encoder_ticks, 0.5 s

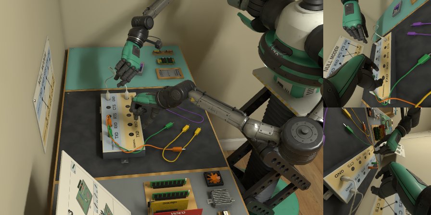R joints 102 64 -109 100 111 -26 -80, 583 -211 961, 64 -3 -77, 4 100 0, 15, tips 16 26 124, 15 68 126, 7 43 74, -10 40 66, -21 39 59. L joints 70 29 -76 91 60 -46 -13, 558 -39 909, 33 -1 -94, -32 94 -12, 15, tips 14 -26 124, 15 -68 125, 7 -43 72, -10 -41 64, -22 -40 57. Torso joints 274. Base. Camera 842 733 1629, -33 -71 -63, -93 37 7
3204,2778,802,3191,3310,1754,1134,15,16,26,124,15,68,126,7,43,74,-10,40,66,-21,39,59,2847,2373,1184,3088,2726,1530,1899,15,14,-26,124,15,-68,125,7,-43,72,-10,-41,64,-22,-40,57,274,0,0,2048

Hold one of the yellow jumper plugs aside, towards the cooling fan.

3204,2778,802,3191,3309,1754,1135,15,15,26,124,15,67,126,7,43,74,-10,40,66,-21,39,59,2767,2435,1282,3063,3101,1409,1900,15,15,-26,125,15,-68,125,7,-43,73,-10,-40,66,-21,-39,60,274,0,0,2048
